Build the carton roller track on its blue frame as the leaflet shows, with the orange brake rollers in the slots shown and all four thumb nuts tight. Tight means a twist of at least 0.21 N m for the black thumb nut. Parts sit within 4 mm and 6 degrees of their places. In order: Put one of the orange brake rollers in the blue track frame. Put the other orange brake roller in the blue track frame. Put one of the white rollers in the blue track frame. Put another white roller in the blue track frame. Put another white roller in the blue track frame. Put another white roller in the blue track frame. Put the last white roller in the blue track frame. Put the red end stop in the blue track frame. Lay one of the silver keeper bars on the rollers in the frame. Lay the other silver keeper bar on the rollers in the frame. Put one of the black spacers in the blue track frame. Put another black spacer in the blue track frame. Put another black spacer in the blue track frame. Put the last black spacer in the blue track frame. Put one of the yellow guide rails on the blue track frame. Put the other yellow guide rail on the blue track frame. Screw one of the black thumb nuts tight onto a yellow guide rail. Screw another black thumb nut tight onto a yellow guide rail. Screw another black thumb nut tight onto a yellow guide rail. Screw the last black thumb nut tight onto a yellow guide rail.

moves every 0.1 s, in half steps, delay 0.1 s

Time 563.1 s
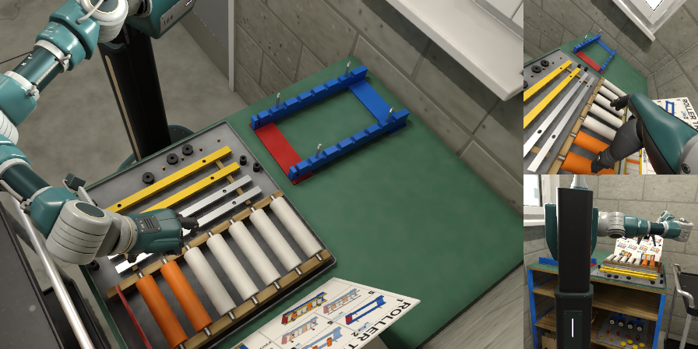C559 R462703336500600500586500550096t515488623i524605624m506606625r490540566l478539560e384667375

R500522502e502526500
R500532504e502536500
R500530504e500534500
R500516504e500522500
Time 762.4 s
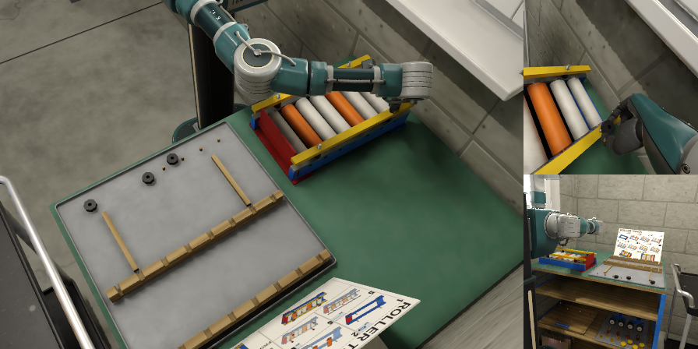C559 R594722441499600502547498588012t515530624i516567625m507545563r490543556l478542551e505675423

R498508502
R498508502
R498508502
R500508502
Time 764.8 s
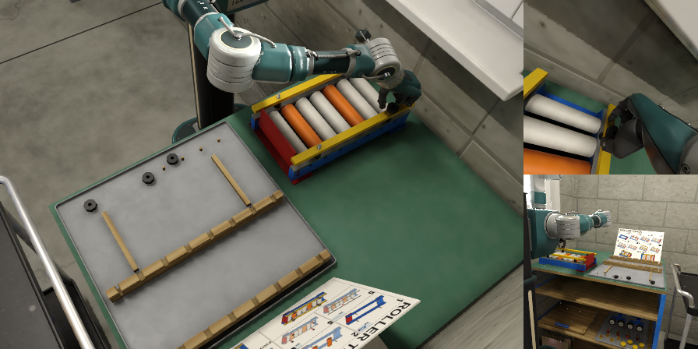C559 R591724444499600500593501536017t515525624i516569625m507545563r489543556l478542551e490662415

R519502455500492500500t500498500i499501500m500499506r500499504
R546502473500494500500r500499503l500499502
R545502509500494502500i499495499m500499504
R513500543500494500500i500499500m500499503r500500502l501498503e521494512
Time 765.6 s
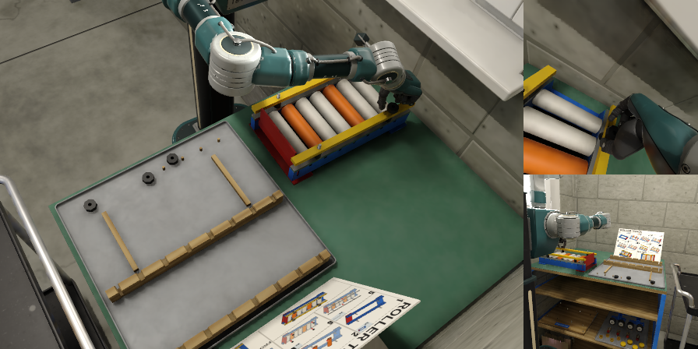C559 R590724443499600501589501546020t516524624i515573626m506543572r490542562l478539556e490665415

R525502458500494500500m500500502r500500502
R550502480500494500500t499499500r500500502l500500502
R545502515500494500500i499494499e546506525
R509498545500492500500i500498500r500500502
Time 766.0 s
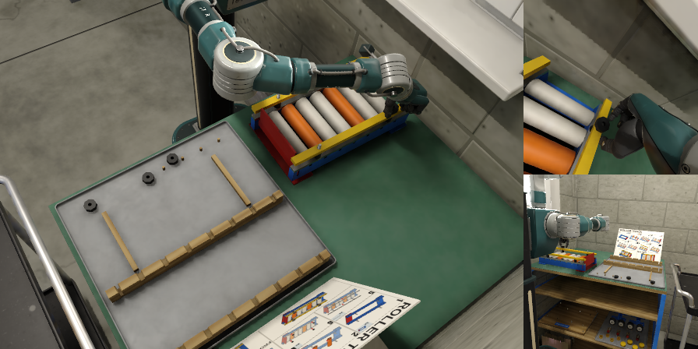C559 R598725441499600501586501551022t513520624i515570625m506543574r490542564l478539558e497669418

R471496546498492500500i500499500r500499501l501500501
R450498522500492500500t504505500i500501500
R455498489500494500500t506507500r500499501
R491500459500494500500t502503500
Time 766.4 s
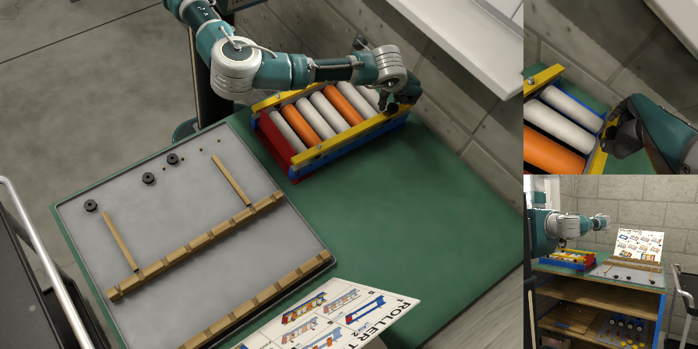C559 R590724443499600500584501555020t515523624i515571625m506543574r490541565l479539559e491668415

R529502460500492500500t501500500
R551502486500494500500t499499500i499495500e550510526
R545502521500494500500i500493500
R507500547498494500500i500498500
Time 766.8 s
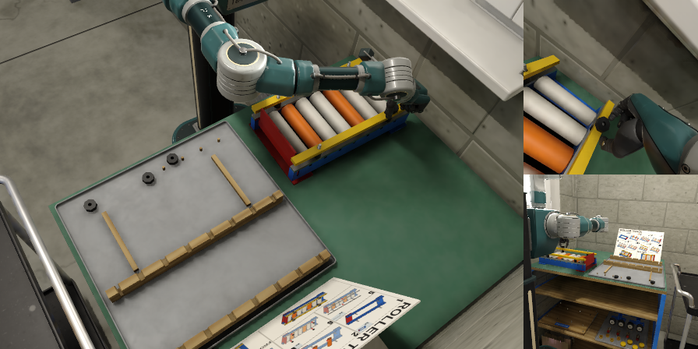C559 R598725441499600501580500560022t513520625i515570626m506543574r490540566l479539559e499671419

R467500544498494500500
R447498514500492500500t505505500
R457498483500492500500t506507500e463504479
R497500462500494500500t502503500e498506498
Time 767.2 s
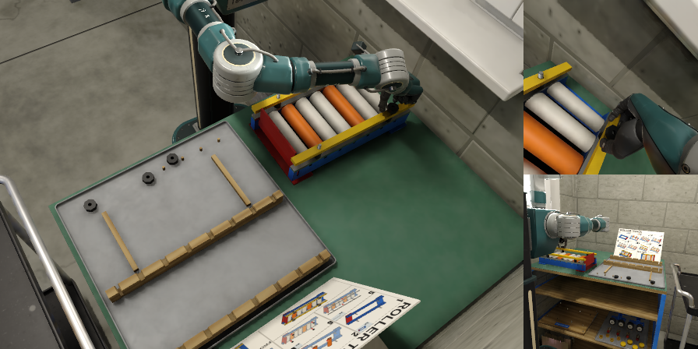C559 R590724442499600500577500564020t515523625i515573626m506543574r490540566l479539559e492670416

R535502464500494500500t500501500
R553502490500494500500
R540502523500494500500t500499500i500494499
R501498546500492500500t500499500i500498500
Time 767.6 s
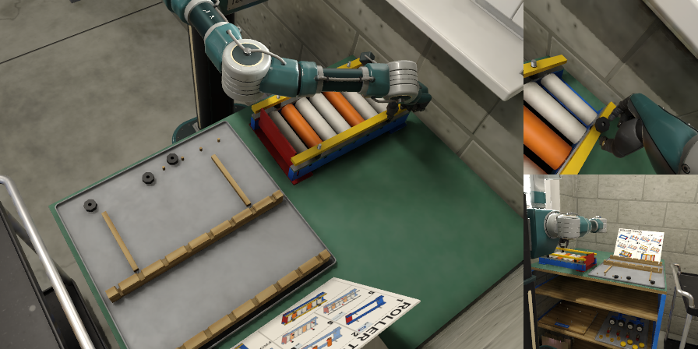C559 R598725441499600500574500568022t514520625i515571625m506543574r490540566l479539559e501672420

R463496539498492500500
R447498510500494500500t505505499e460494475
R459498479500494500500t506507499
R501500460500494500500t502503500
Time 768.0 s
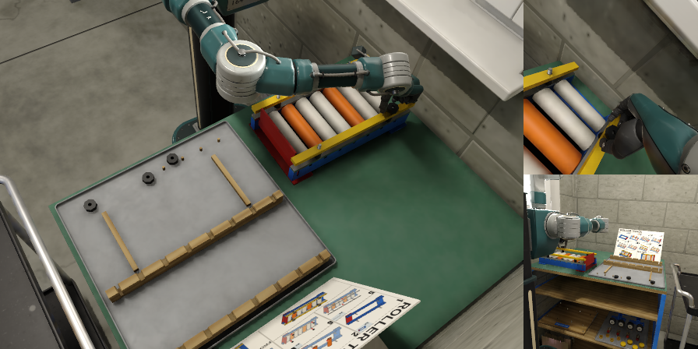C559 R590725442499600500570501571019t515523624i515571626m506543574r490540566l479539559e494671417

R538502469502492500500t500500501
R552502496500494500500t499499500
R538502529500494500500i499495499
R495498546498494500500
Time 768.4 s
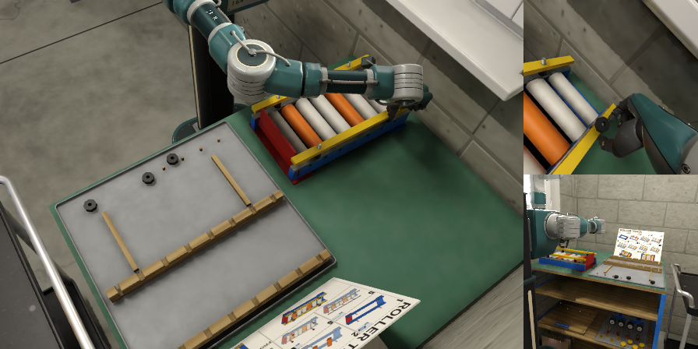C559 R598725442499600501566500575022t513520624i515570625m506543574r490540566l479539559e503674422

R459498535498494500500i500500499e467490480
R448498504500492500500t505505500i500501500
R462498475500492500500t505507500
R505500460500494500500t502503500
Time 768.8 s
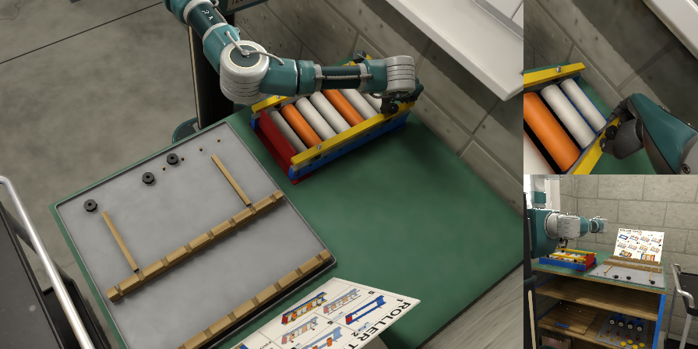C559 R590725441499600500562500579020t515523624i515573626m506543574r490540566l479539559e496673418

R542502473500494500500t500501500
R552502502500494500500t499499500i499495499
R534502535500492502500i500494499
R491498545498492500500i500498500e502496500
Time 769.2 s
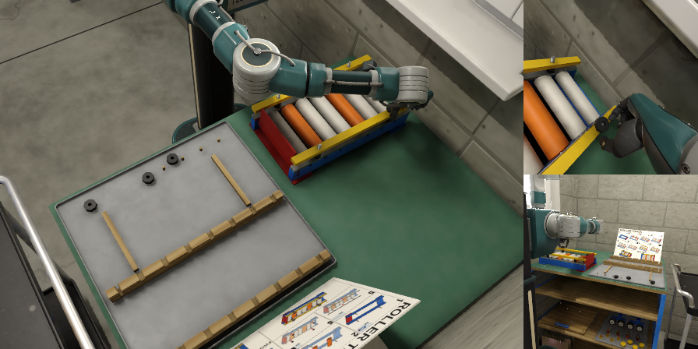C559 R598725442499600501558500581020t515523624i515571625m506543574r490540566l479539559e506675424

R456498531498494500500e466494475
R446498498500494500500t505505500e458496471
R464498471500494500500t507507500
R509498461500494500500t502503500
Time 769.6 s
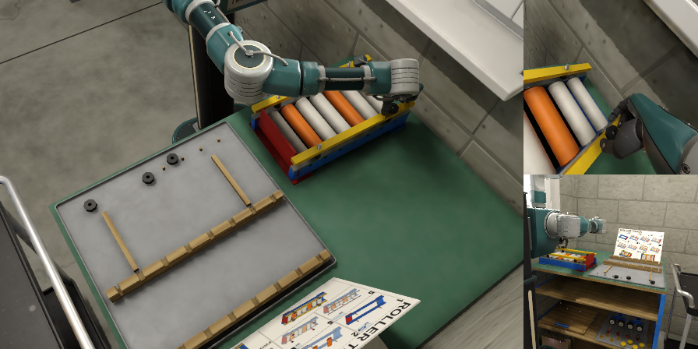C559 R590725442499600499554501584020t515522624i515571625m506543574r490540566l479539559e499674419

R546502475502492500500t500501500
R554502508500494500500
R531502536500494500500i500494499
R487498543498492500500t500499500i500498500
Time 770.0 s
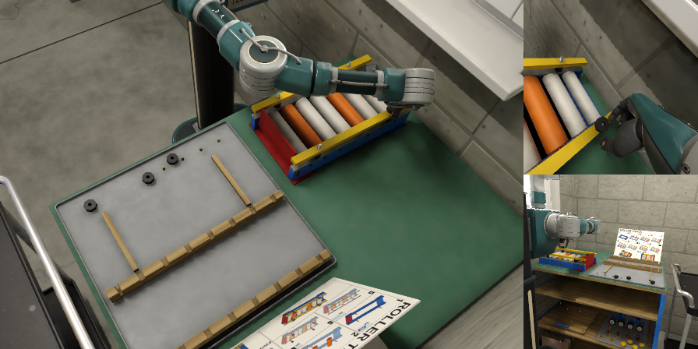C559 R598725442499600501549500587019t515523624i515571625m506543574r490540566l479539559e508675426

R454498529498494500500
R453498509500496500500t505504500e462498473
R472498496t507507500i500501500e479496484
R493500491t503504500i500501500
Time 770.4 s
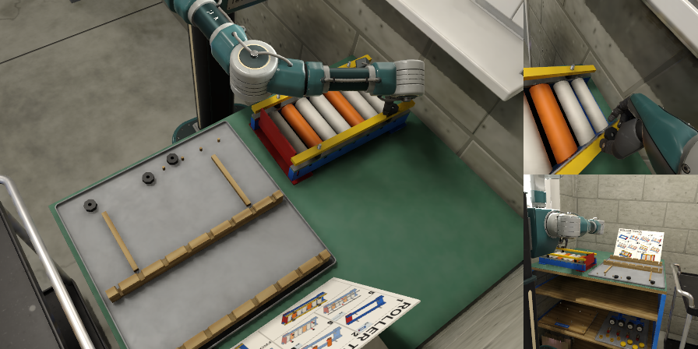C559 R591725444500600500546500589020t515522625i515571626m506543574r490540566l479539559e502674421

Rt500501500i499500500
Ri500499500
hold
hold
R498500500
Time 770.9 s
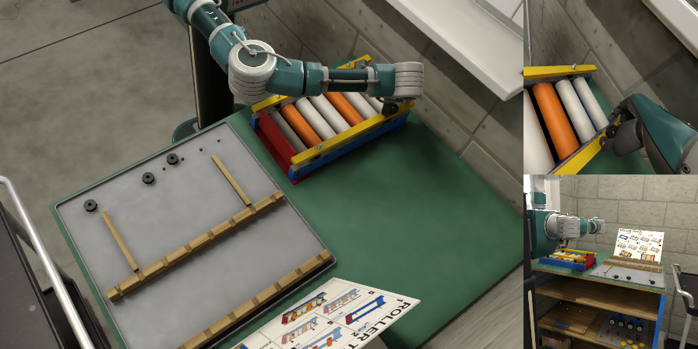C559 R591725443499600500546500589019t515523625i515571626m506543574r490540566l479539559e502674421

R493500489
R492500477
R516500473
R543500483
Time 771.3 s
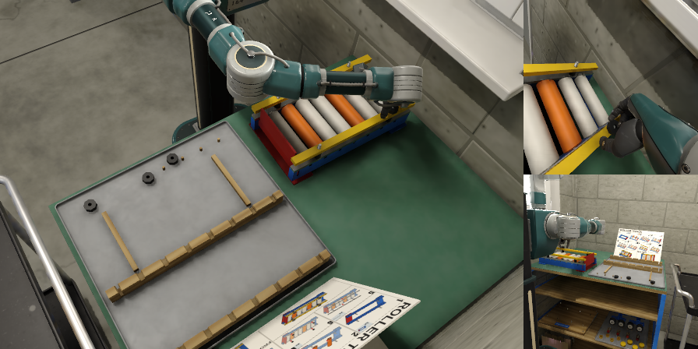C559 R591725440499600501546500589021t515523625i516575626m506543574r490540566l479539559e502675422

R552500508i499495499
R535502537i499494499
R491498543
R454498527i500499500e452496464
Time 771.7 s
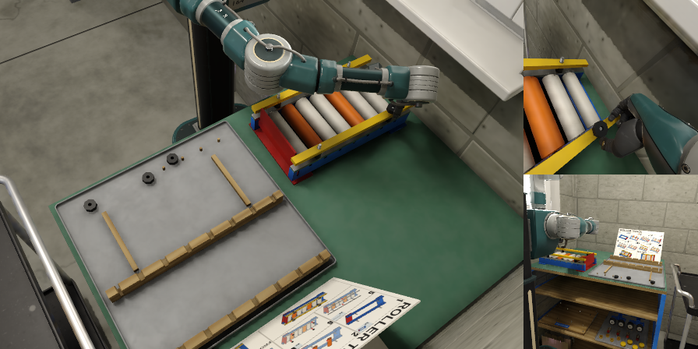C559 R597725444499600500546501589023t511519625i515571625m506543574r490540566l479539559e508675426

R444498496i501500500e447492462
R462498471t507506499i500501500e468498478
R509500463
R546500477t501500500i499500500
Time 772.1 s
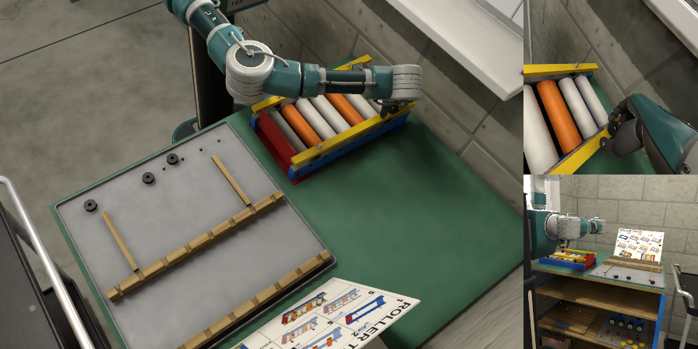C559 R592725439499600500546500589021t516524624i516577626m506543574r490540566l479539559e502675421

R554500508t499499500
R533502537i500493499
R489500543t499500500i500498500
R454498529
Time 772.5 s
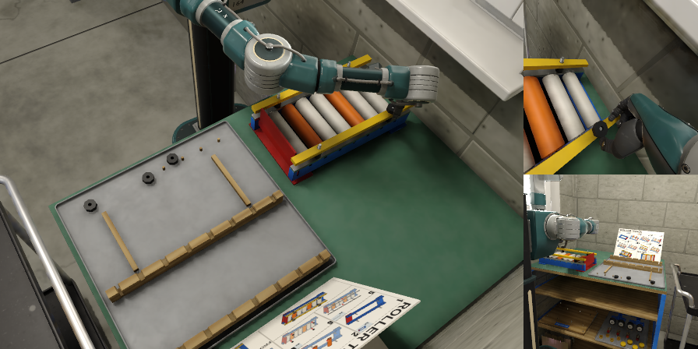C559 R597725444499600500546501589023t511519624i515571625m506543574r490540566l479539559e508675426

R446498496e448494464
R464498469t507507500
R507500462
R544504477t501501500
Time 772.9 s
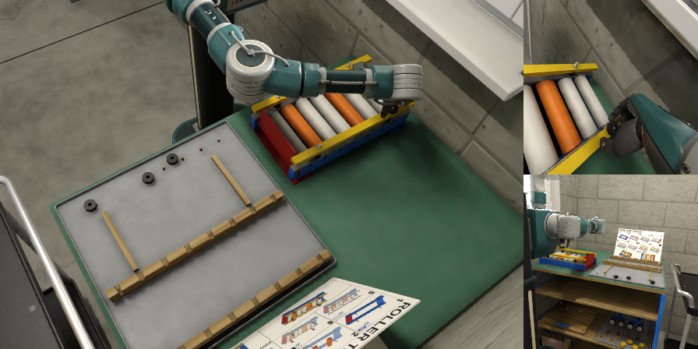C559 R591725440499600500546500589021t516523624i515575626m506543574r490540566l479539559e502674422

R554502508
R536502535t499499500i500494499
R491498541i500498500
R452496527
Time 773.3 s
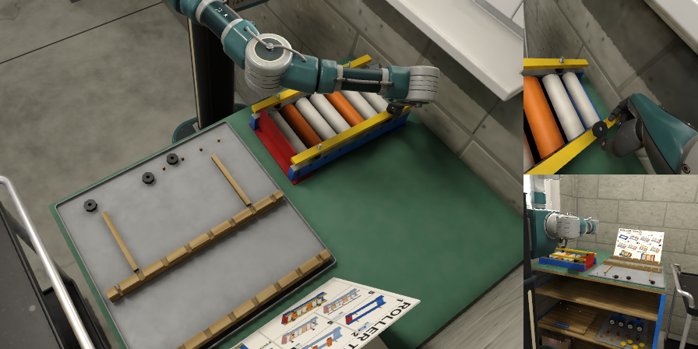C559 R598726443499600500546501589023t511519624i515571625m506543574r490540566l479539559e508675426

R444498496t504504500e447494462
R464498471t507507500e469500480
R509498465t502503500e513504511
R544502477e553506538
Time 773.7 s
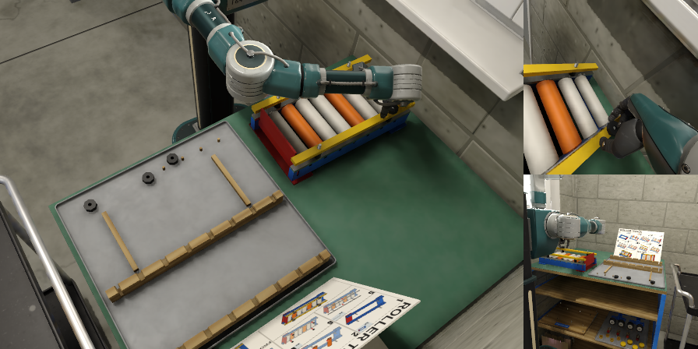C559 R591725440499600500546500589021t516523625i516575626m506543574r490540566l479539559e502675422

R554502506t499499500e555498542
R534502535i499494499
R489498543i500498499
R454496527
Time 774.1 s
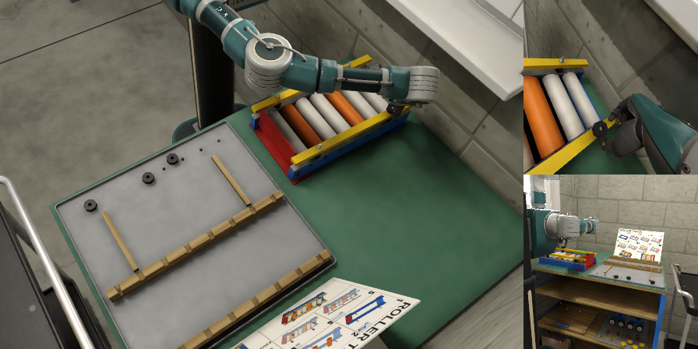C559 R596726444499600499546501589024t509518624i515570625m506543574r490540566l479539559e508675426

R446498496t505504500
R462498471t507507499i500501500
R507500462t503503500
R544502477t500501500
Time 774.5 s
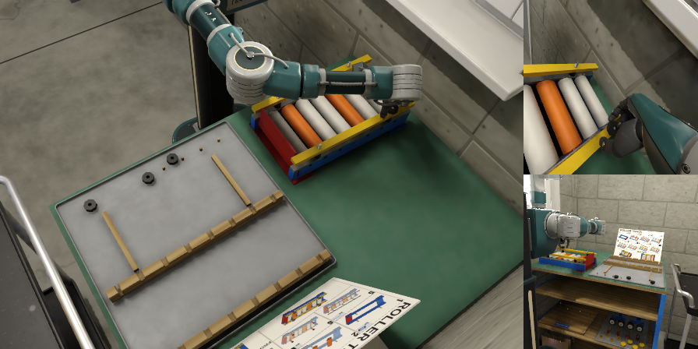C559 R592725439499600500546500589021t516523624i516576626m506543574r490540566l479539559e502675422

R554502508t499499500i499495500e557496542
R535502537i499493500e530490526
R491498543i500498500e489498491
R452498527e454504465
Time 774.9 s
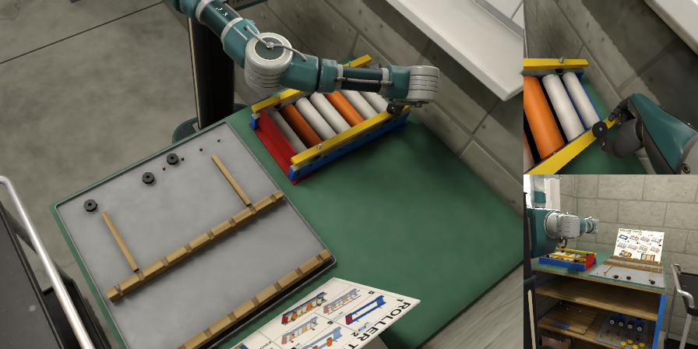C559 R597726444499600500546501589023t510519624i515570626m506543574r490540566l479539559e508674426

R444498494t505504500e451502462
R462500471t509507500e470500478
R509500463t503503500
R546498477t500501500
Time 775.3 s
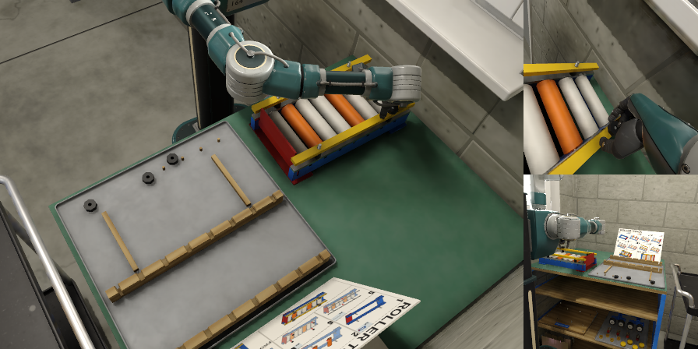C559 R591725440499600500546500589021t516523624i516575626m506543574r490540566l479539559e502674422

R554502508
R534502535i499494499
R489498543i500498500
R454496531
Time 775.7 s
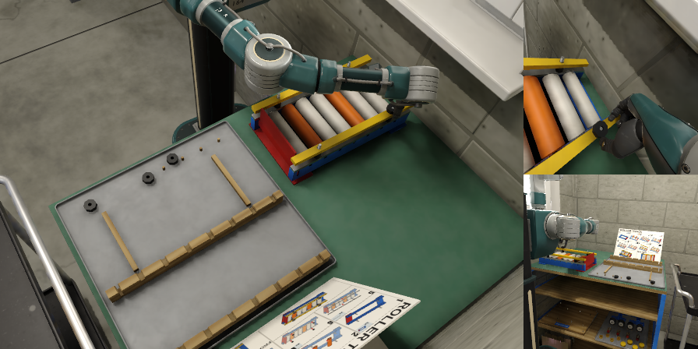C559 R596726444499600500546501589025t510517624i515570625m506543574r490540566l479539559e508675426

R453498511i500501500
R474498496t507508500i499500500
R503500484t503503500e508498505
R521502486t501502500i500497500e523498518
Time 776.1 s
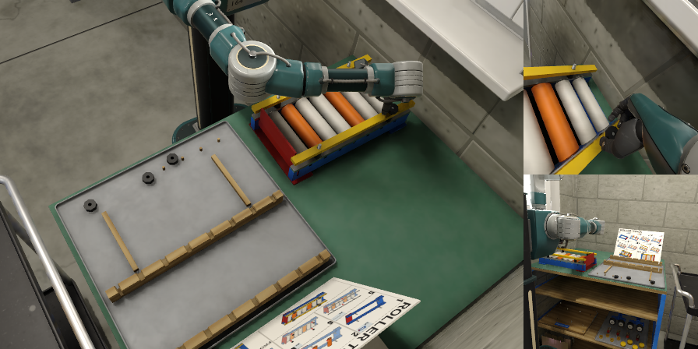C559 R592725443499600500547500589018t516524624i515571625m506543574r490540566l479539559e503675422

R519502493500502500500t499504500i500494500e519496513
Re506500504
R498498500500504500500t499500500i500494500
Rt500505499i501495499
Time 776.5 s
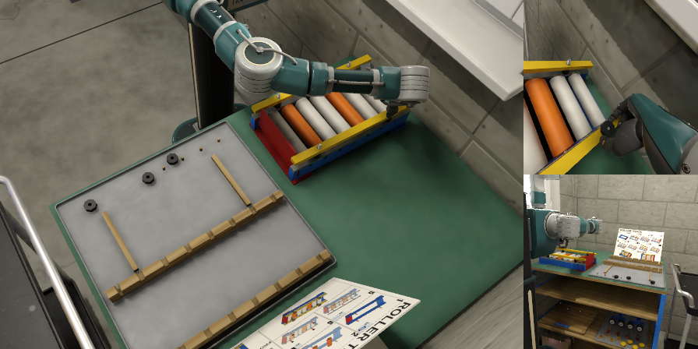C559 R594726442499600500548500588016t515525625i515567626m506543574r490540566l479539559e505674423

Rt501513497i502487496m500500498r500500498l500500498
Rt502520494i503481493m500500497r500500497
Rt502520494i503481493m500500497l501500497
Rt501521494i503480493m500500497r500500497
Rt501520494m500500497r500500497l501501498
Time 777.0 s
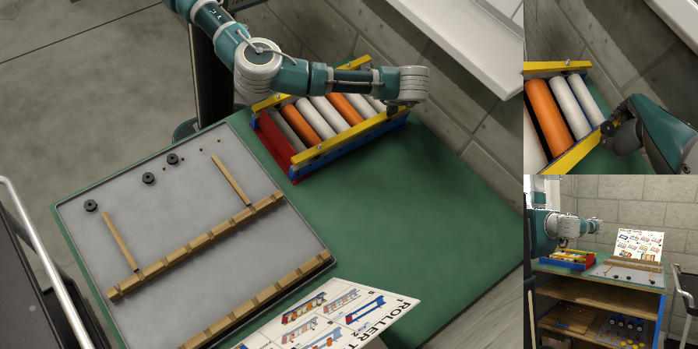C559 R594726442499600500549500587013t516527624i515566625m506543570r490540562l479539556e504674423

Rm500500497l500500498
R498496504m500500497r500500497l500500498
hold
R498496504m500500497r500501497l500501498
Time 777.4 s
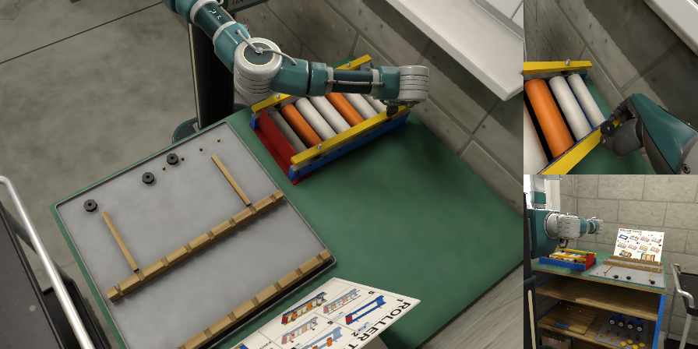C559 R594726442499600500549500587013t516527624i515566625m506544567r490540559l479540554e504674423

hold
hold
R498496504500524500500m500501498r500501498l500501498
R498496504498548500500
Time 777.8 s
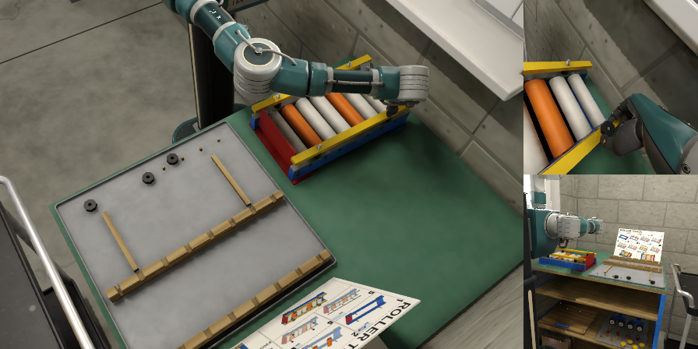C559 R594726442499600500558501581013t514527624i515565625m506544564r490542557l478541552e503674422

R498496504500556500500
R500496502500558500500t504520494m500501499r500502499
R500496502500558500500e471458484
R500496502498558500500t507520494i503481494
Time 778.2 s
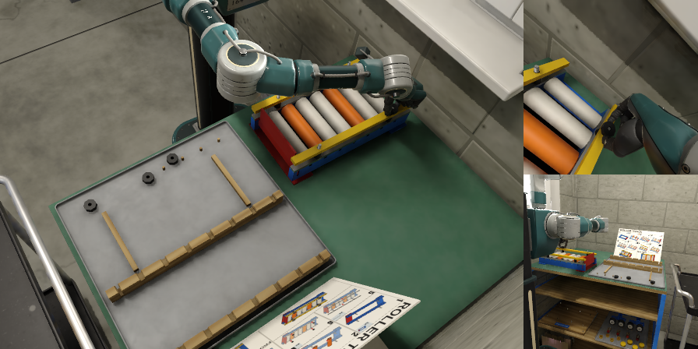C559 R594726442499600500583501555013t512527624i515565625m506545563r490543556l478541551e495668417

R500496502498558500500
R500496502500558498500
R498496504500558500500
R498496504500558500500
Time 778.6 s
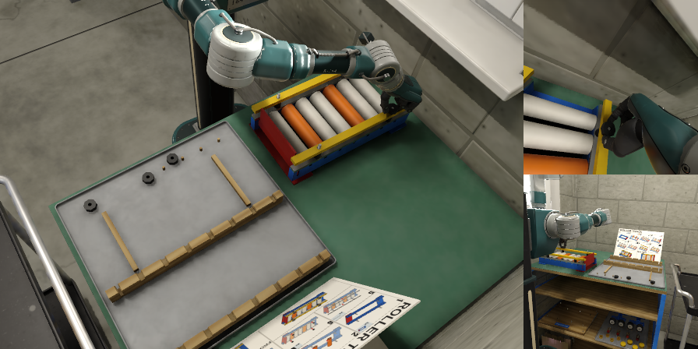C559 R594725442499600500599501512012t512528624i515565625m506545562r490543555l478541551e493656417

R500498502500560500500t508519495e518434527
R500498502500560500500
R500498502498560502500
R498498502498556502500
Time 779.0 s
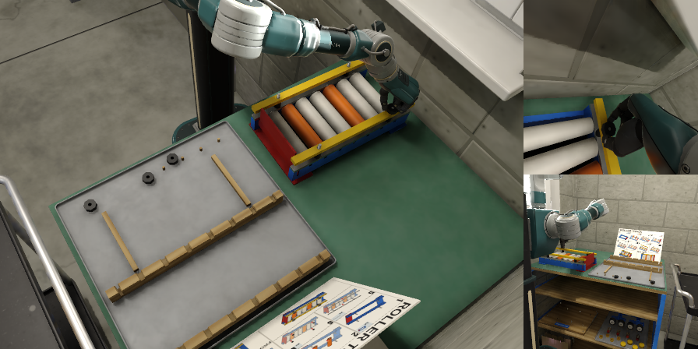C559 R594725442499600500595501470012t512528624i515565625m506545562r490543555l478541551e497644423

R498498502500536500500t510519494
hold
R498498502500504500500
hold
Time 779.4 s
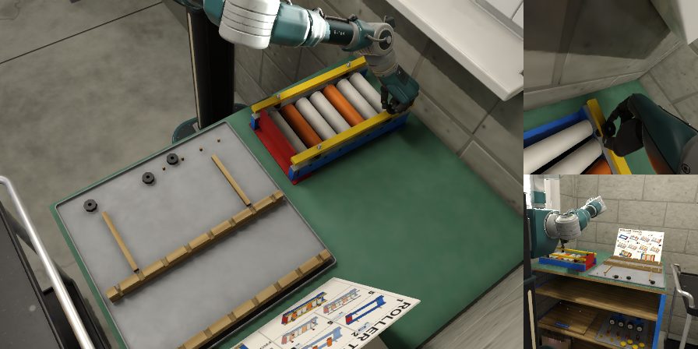C559 R594725442500600500592500460012t512529624i516565625m506545562r490543555l478541551e499643425

R498498502
Rt509514496i501486496
R498498502500500500500t503505499i500495499
R498498502502498498500t500499500i500501500
Rt500499500i500501500
R498500500500494500500t500498500i500501500
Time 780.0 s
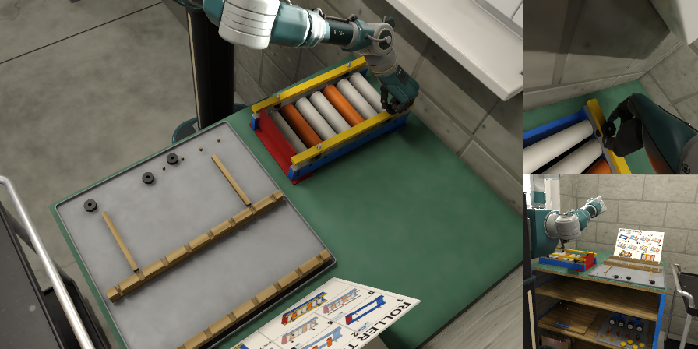C559 R594725442500600501592500461014t511527624i515568626m506545562r490543555l478541551e498643424

R498500502500472500500t500498500i500501500
R500500502500448500500t500496500i500503500e477518480
R500498500500436498500t500497500
R500498502500434498500e473570464
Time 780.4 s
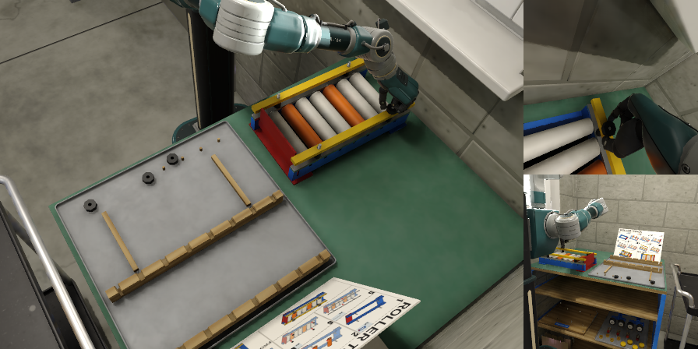C559 R594725442500600501599501486018t511524624i515570626m506545562r490543555l478541551e495647421

R500498502500432498500t502499500m500499505r500498504l500500503e477606462
R498500500500432498500m500498507l500499503e486626473
R500500500498426498500t503500501m500499508r500498507l501498506
R500500500498418498500m500500506l500499504e529620516
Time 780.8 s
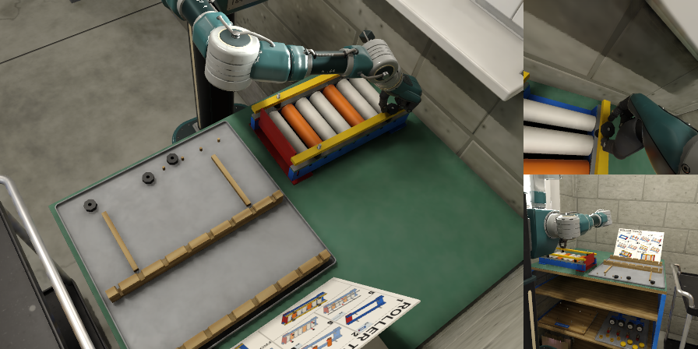C559 R594725442500600502594499534019t513523624i515571626m506544568r490542559l478541554e492669416

R500500504498422500500t502503501i500495500m500500505r500499506l501499505
R498504502500454502500t501506500i500494500
R502498504498486500500t501506500i500494500
Rt500504499i500496499
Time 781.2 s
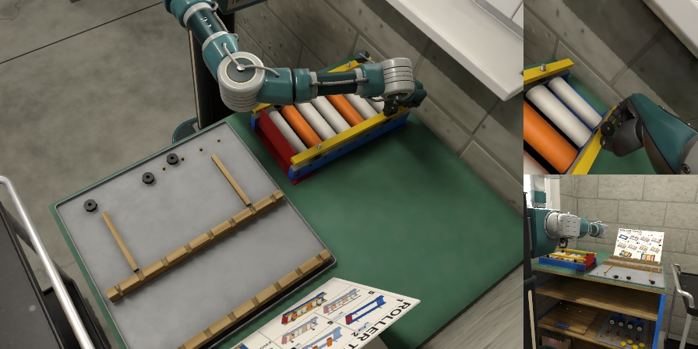C559 R594725442499600501571500570015t515526625i515567626m506543574r490540566l479539559e497680419

R498500502498502500500t501512497i501489497m500500498r500500498l500500499
R500500502t502519494i503482494m500500497r500500497l500500497
Rt502520494i503480493m500500497l501500497
Rt501521494i503479493m500500497r500500497
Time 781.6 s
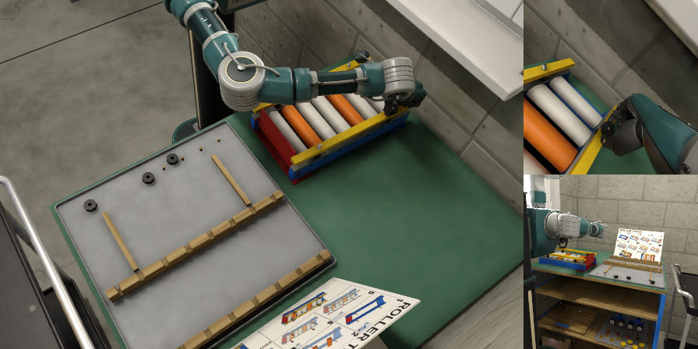C559 R594725442500600500572500569012t515528624i515566626m507543572r490540564l479539557e497680419

Rm500500497r500500497l501501498
Rm500500497l500500498
Rm500500497r500500497l500500498
Rm500500497l500500498
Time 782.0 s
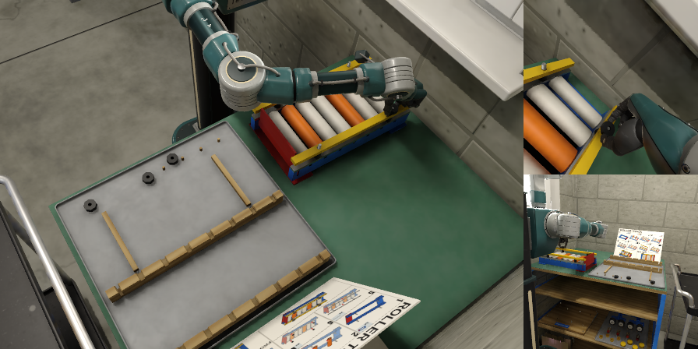C559 R594725442500600500572500569012t515528625i515566625m507544567r491540560l479539554e497680419

Rm500500497r499501497l500501498
hold
Rm500501497l500501498
hold
R500500502500502500500r500501499l500501499
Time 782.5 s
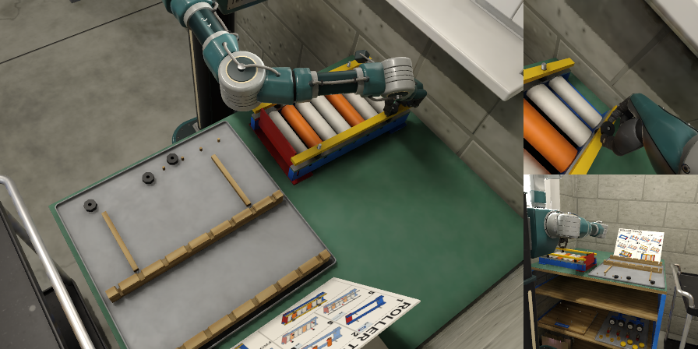C559 R594725442500600500572500569012t515528625i515566625m507544563r490541557l479541552e497680419

R500500504500516500500
R500500504500536502500
R500500502500550502500t501521493r500501499
R502500502500554500500
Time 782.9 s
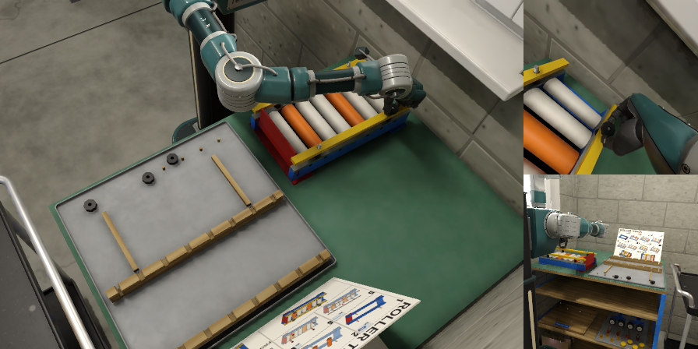C559 R594725442499600501586501552012t511528624i515565625m507545563r490542557l478542551e494678417

R502500500498554500500t506521494r500501499
R502500500498554500500e487464491
R500498500500554500500t510521494
R500498500500554500500
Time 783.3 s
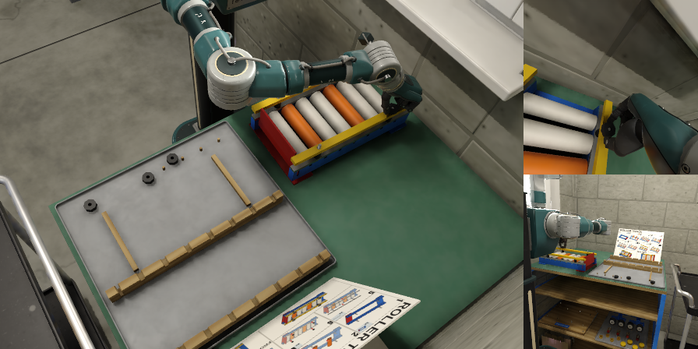C559 R594726442499600500598501520011t507528624i516564625m507545563r490543556l478542551e491672415

R500500500500556500500t513520494i502482494
R498500502500556500500
R498498502500546502500t515521494i502483494
R498498502500530502500
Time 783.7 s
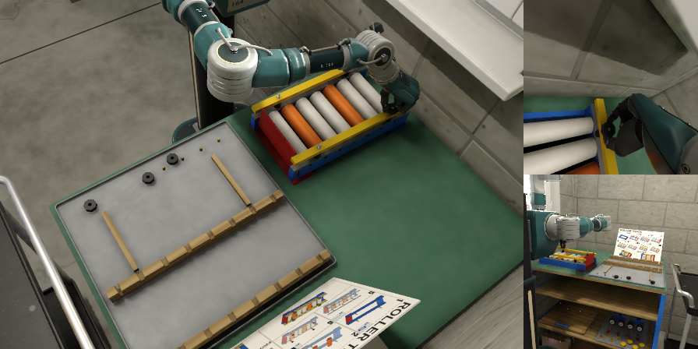C559 R594725442500600501598500482011t507529623i516564625m507545563r490543556l478542551e493667416

R498500502500486500500
Rt517521494
hold
R500500504
